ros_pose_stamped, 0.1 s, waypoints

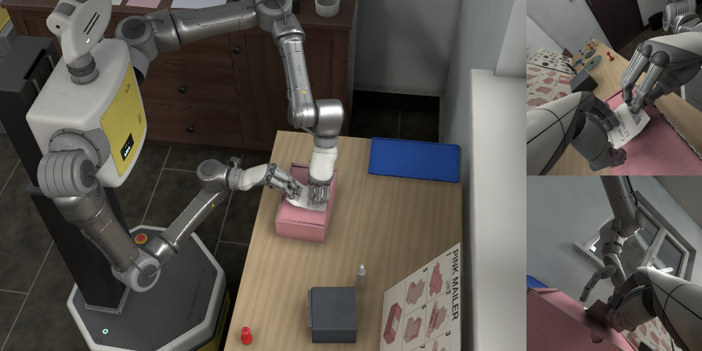R 544 43 846, 84 -7 -53, 53 -4 85, 0, tips 17 44 134, 26 55 135, 7 56 135, -12 52 132. L 612 64 834, 0 13 -99, 0 99 13, 40, tips 14 -22 134, 25 -78 135, 7 -79 136, -11 -79 131. Base. Camera 777 -1094 2259, -17 63 -76, 98 19 -6
right_pose: {position: {x: 0.5444, y: 0.0429, z: 0.8465}, orientation: {x: 0.643, y: 0.594, z: 0.329, w: 0.355}}
right_gripper: {position: 0.0000}
right_thumb: {thumb_x: 0.0174, thumb_y: 0.0439, thumb_z: 0.1341}
right_index: {index_x: 0.0257, index_y: 0.0549, index_z: 0.1353}
right_middle: {middle_x: 0.0068, middle_y: 0.0562, middle_z: 0.1350}
right_ring: {ring_x: -0.0115, ring_y: 0.0517, ring_z: 0.1316}
left_pose: {position: {x: 0.6120, y: 0.0643, z: 0.8336}, orientation: {x: -0.002, y: 0.998, z: 0.067, w: 0.001}}
left_gripper: {position: 0.0401}
left_thumb: {thumb_x: 0.0139, thumb_y: -0.0221, thumb_z: 0.1339}
left_index: {index_x: 0.0248, index_y: -0.0779, index_z: 0.1349}
left_middle: {middle_x: 0.0067, middle_y: -0.0790, middle_z: 0.1357}
left_ring: {ring_x: -0.0114, ring_y: -0.0794, ring_z: 0.1312}
base: {forward: 0.0000, left: 0.0000, turn_left: 0.000}

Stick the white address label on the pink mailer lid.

right_pose: {position: {x: 0.5449, y: 0.0429, z: 0.8471}, orientation: {x: 0.642, y: 0.594, z: 0.329, w: 0.356}}
right_thumb: {thumb_x: 0.0125, thumb_y: 0.0621, thumb_z: 0.1270}
right_index: {index_x: 0.0217, index_y: 0.0429, index_z: 0.1303}
right_middle: {middle_x: 0.0059, middle_y: 0.0498, middle_z: 0.1311}
right_ring: {ring_x: -0.0116, ring_y: 0.0516, ring_z: 0.1315}
left_pose: {position: {x: 0.6110, y: 0.0655, z: 0.8233}, orientation: {x: -0.003, y: 0.998, z: 0.069, w: 0.004}}
left_gripper: {position: 0.0414}
left_thumb: {thumb_x: 0.0141, thumb_y: -0.0221, thumb_z: 0.1339}
left_index: {index_x: 0.0249, index_y: -0.0802, index_z: 0.1362}
left_middle: {middle_x: 0.0068, middle_y: -0.0793, middle_z: 0.1358}
left_ring: {ring_x: -0.0114, ring_y: -0.0793, ring_z: 0.1312}
base: {forward: -0.0007, left: -0.0005, turn_left: 0.000}
